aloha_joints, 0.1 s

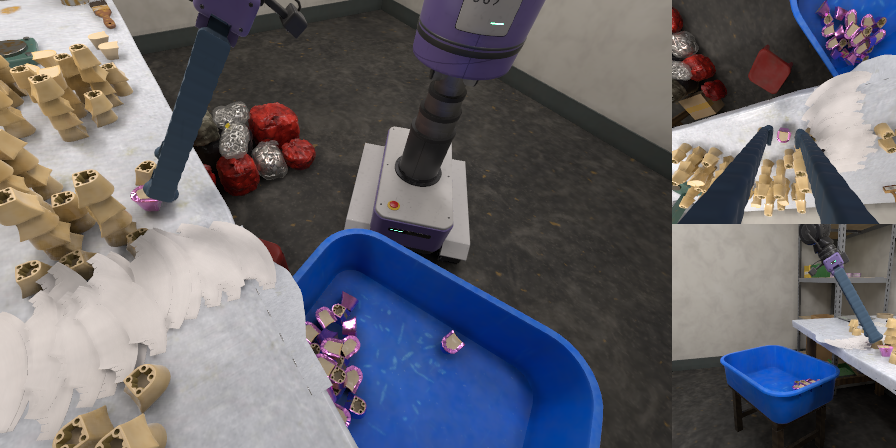R joints 28 57 106 69 -21 -30, 700 -518 746, 19 -49 -85, 94 35 1, 58. Torso joints 205. Camera 1012 -188 1112, -59 -8 -80, -21 98 6
[0.493, 0.995, 1.850, 1.196, -0.372, -0.525, 0.31, 0.205]

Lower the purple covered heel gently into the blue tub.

[0.496, 1.043, 1.789, 1.269, -0.377, -0.569, 0.31, 0.205]
